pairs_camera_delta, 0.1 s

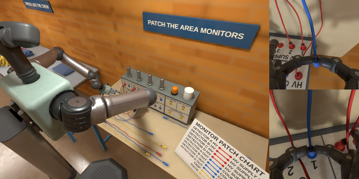R 77 126 1340, 27 19 94, -83 -45 33, 7, tips 0 -19 131, 23 78 145, 0 6 133, -23 79 144. L -197 28 1352, 44 28 85, -80 -31 51, 8, tips 0 18 130, 23 -76 146, 0 -8 132, -23 -77 146. Base. Camera 1071, -9 -73 -68

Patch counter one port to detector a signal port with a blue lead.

R: position x=+1 y=-4 z=+3 rotation rx=+0.5 ry=+0.1 rz=-0.3 grip=-7 thumb thumb_x=+0 thumb_y=+21 thumb_z=-15 index index_x=+0 index_y=+2 index_z=-1 middle middle_x=+0 middle_y=-29 middle_z=-26 ring ring_x=+0 ring_y=+1 ring_z=+0 | L: position x=+2 y=+0 z=-1 rotation rx=-0.1 ry=+0.0 rz=+0.0 grip=-8 thumb thumb_x=+0 thumb_y=-11 thumb_z=-7 index index_x=+0 index_y=+0 index_z=+1 middle middle_x=+0 middle_y=+17 middle_z=-12 ring ring_x=+0 ring_y=+0 ring_z=+1 | base forward=+0 left=+0 turn_left=+0.0
